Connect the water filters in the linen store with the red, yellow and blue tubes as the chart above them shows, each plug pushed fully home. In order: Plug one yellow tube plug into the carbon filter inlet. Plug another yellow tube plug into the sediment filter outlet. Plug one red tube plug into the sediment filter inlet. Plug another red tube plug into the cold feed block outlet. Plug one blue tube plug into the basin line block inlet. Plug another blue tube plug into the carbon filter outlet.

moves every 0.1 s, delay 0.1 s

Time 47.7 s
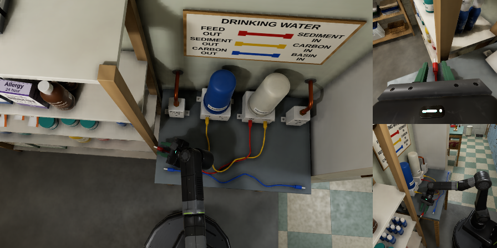C577 R469820295427562528536500593034e506748191

R498507499
hold
hold
R501499500500500500466
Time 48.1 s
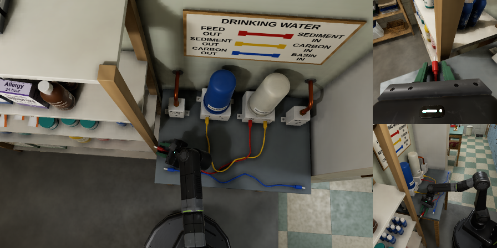C577 R468824296427562528536500593034e505749193

hold
hold
hold
hold
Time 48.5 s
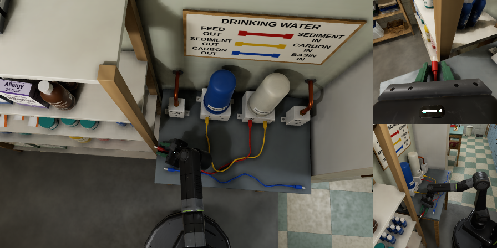C577 R468824296427562528536500593021e505749193

R500499499
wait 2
R501490501500502500500
R501481503500505500500
R502478504501510500500
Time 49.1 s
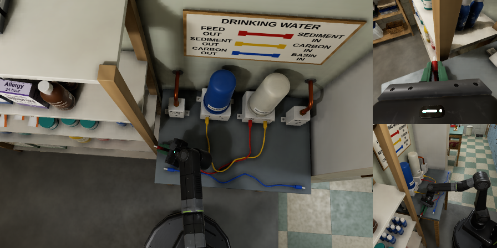C577 R468821296428562530538500593014e505749193

R503480505501515501500
R504479506500517500500
R504479507500518500500
R505479508500518500500
